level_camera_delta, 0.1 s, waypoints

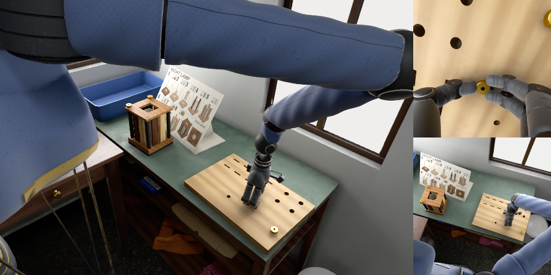R 222 821 806, 0 100 0, -53 0 -84, 14, tips 0 -20 158, 15 16 160, -15 17 160. Camera 1611, 3 56 83, 100 -5 0

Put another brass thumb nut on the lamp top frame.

R500481500500500500486t500505498i500496498m500495498
